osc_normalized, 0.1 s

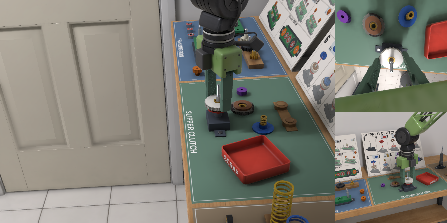R 950 116 58, 0 0 -100, -8 -100 0, 55. Camera 512 -548 534, 36 77 -53, 89 -46 -6

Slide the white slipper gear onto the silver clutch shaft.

[0.000, 0.000, 0.000, 0.000, 0.000, 0.000, 0.16]
